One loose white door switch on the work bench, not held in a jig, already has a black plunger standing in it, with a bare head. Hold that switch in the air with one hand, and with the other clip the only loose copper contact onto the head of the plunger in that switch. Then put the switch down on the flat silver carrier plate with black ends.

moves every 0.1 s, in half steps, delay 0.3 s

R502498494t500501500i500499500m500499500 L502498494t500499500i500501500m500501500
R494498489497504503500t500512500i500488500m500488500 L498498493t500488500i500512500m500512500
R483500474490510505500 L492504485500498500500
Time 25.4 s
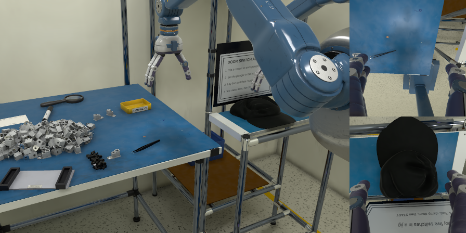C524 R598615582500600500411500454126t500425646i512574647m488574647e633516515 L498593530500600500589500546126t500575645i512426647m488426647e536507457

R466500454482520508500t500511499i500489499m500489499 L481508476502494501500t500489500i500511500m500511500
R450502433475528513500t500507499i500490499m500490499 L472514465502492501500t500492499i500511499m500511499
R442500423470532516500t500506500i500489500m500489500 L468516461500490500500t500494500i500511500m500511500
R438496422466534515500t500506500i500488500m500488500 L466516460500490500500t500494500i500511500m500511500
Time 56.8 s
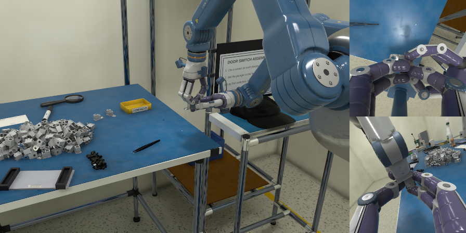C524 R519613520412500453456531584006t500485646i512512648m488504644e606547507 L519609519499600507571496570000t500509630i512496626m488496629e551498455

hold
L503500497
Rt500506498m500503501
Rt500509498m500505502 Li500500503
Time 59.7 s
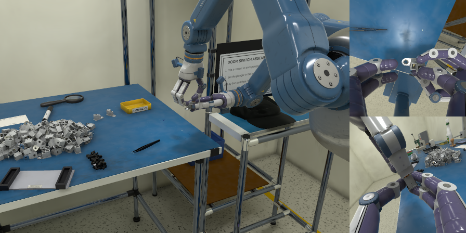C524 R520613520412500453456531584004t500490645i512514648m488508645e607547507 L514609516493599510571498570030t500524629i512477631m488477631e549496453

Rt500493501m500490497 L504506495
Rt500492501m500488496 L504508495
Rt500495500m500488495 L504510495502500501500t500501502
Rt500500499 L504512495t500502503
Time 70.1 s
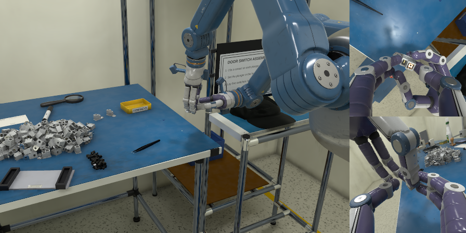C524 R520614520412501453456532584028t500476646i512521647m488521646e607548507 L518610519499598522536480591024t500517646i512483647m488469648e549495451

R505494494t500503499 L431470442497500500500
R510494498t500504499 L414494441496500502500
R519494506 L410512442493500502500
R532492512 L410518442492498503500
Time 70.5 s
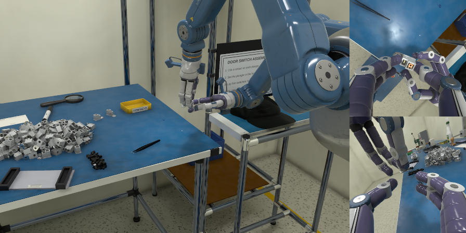C524 R520614520412501453456532584030t500474647i512521647m488521646e607548507 L511602512500597522536479591022t500517646i512483647m488473647e539490439

R539490516 L410520442492498503500
R541488514 L409520440492498503500
R536490510 L409520437492498503500
R527492508 L409520437492500503500
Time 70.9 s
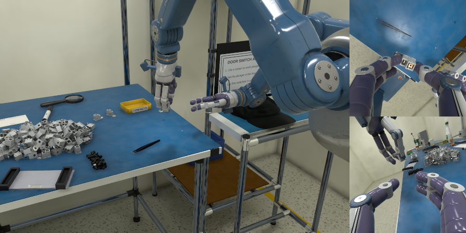C524 R526613523411501454456532584027t500477646i512521647m488521646e610545510 L490606499500598518536483592022t500517646i512483647m488473647e518496427

R519492506 L411520438492500503500
R514494502 L411520438492498503500
R511494499 L411520438492498503500
L413520438
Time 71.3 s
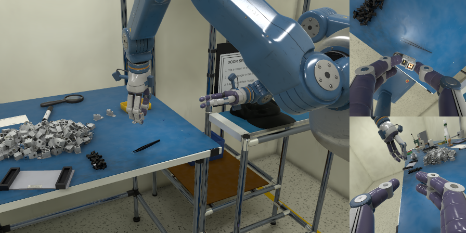C524 R531612526411501453456532584027t500477646i512521647m488521646e613543512 L473610489500599515537487592022t500517646i512483647m488473647e504505416

L412520437493500502500
L413522438492500503500
L418526439492498503500
L418530439492498503500
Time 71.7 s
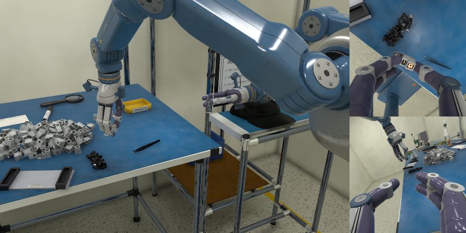C524 R533611527412501453456531584027t500477646i512521647m488521646e614543513 L453615478499599511536490593022t500517646i512483647m488473647e496515411

L419534440493500502500
L421538439495500503500
L431536442495500503500
L446528453
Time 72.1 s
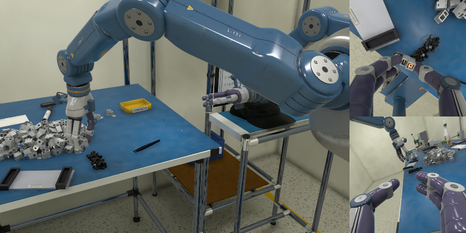C524 R533611527412501453456532584027t500477646i512521647m488521646e614543513 L432623465499600506536495593022t500517646i512483647m488473647e492526414

L463518463
L480510472
L493502478
hold
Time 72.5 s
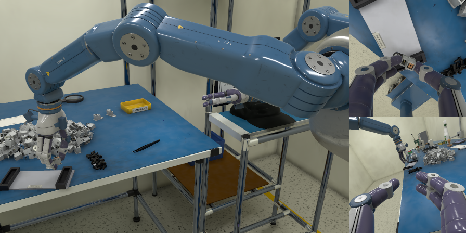C524 R533611527412501453456532584027t500477646i512521647m488521646e614543513 L418630457498600504537497593022t500517646i512483647m488473647e489539419

hold
hold
L509498489500498503500
L508504488
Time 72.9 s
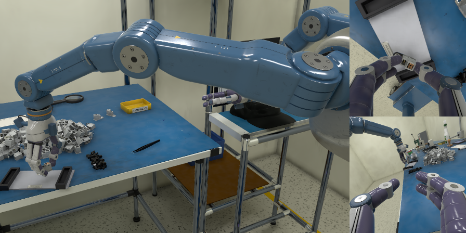C524 R533611527412501453456532584027t500477646i512521647m488521646e614543513 L416631455498600504537497593022t500517646i512483647m488473647e489542420

L508510488500498503500
L509512489502498504500
L511514488502498504500
L509514487
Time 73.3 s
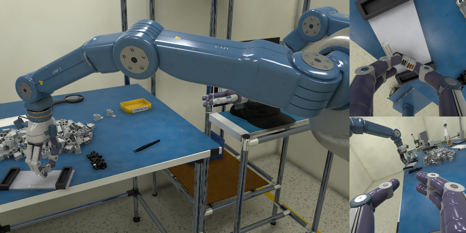C524 R533611527412501453456532584027t500477646i512521647m488521646e614543513 L416634456496600504537497593022t500517646i512483647m488473647e489543420

L508512488
L511508491
L512504489
L511498488
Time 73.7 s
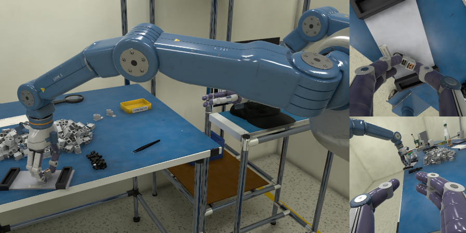C524 R533611527412501453456532584027t500477646i512521647m488521646e614543513 L415638455495600505536497593022t500517646i512483647m488473647e488545420

L511498488
hold
hold
Lt500517501i500481501m500490495
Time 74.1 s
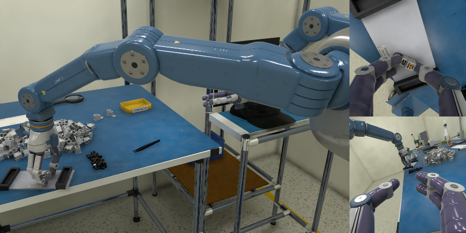C524 R533611527412501453456531584027t500477646i512521647m488521646e614543513 L415639455495600505536497593022t500517646i512483647m488473647e488546421

Lt500528500i500473500m500495484
hold
Lm500502489
Lt500505498i500491499m500494501
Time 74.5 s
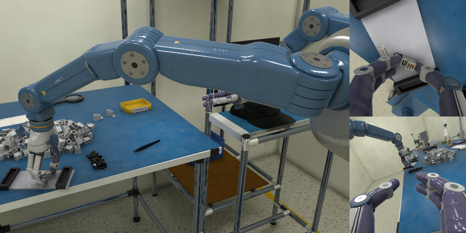C524 R533611527412501453456532584027t500477646i512521647m488521646e614543513 L415639456495600505536497593048t500535647i512470647m488470638e488546421

Lt500490496i500505497m500501501
Lt500479493i500515495m500506499
Lt500499496i500502494m500503497
Lt500501493i500505486
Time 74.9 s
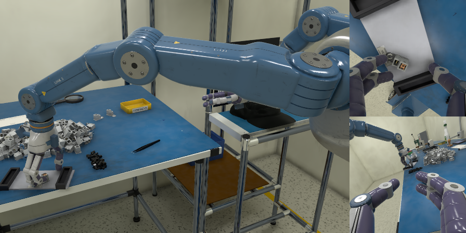C524 R533611527412501453456532584027t500477646i512521647m488521646e614543513 L415639455495600505536497593057t500539644i512461645m488468634e488546421

Lt500500489i500503488m500502499
Lt500494489i500507491
Lt500494493i500501497
Lt500496498i500504500
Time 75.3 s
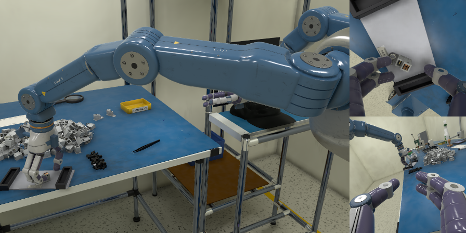C524 R533611527412501453456532584027t500477646i512521647m488521646e614543513 L415639455495600505536497593044t500533634i512470632m488472631e488546421

Lt500498501i500502499m500502499
Lt500500504i500507498m500507498
Lt500501501i500502500m500501500
L512492489t500498499
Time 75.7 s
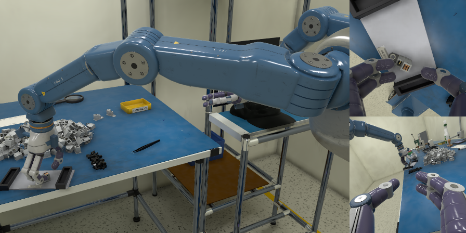C524 R533611527412501453456532584027t500477646i512521647m488521646e614543513 L415639455495600505536497593036t500528630i512474630m488475630e488546421

L512482489m500497501
L512468486
L517452483
L524442481
